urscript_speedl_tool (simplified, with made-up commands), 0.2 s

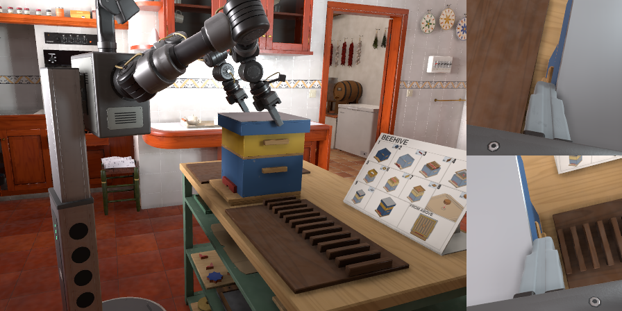R 166 161 1205, 52 84 17, 33 -1 -94, 0. L 65 162 1484, 51 84 20, 35 1 -94, 0. Base. Camera 470, 0 23 97, 100 -1 0

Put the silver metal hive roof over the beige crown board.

right: speedl(in_tool([0.000, 0.047, 0.001, 0.00, 0.00, 0.00]), a=5)
right: rq_move(255)
left: speedl(in_tool([-0.002, -0.048, 0.000, 0.00, 0.00, 0.00]), a=5)
left: rq_move(255)
set_base([0.000, 0.000, 0.00])
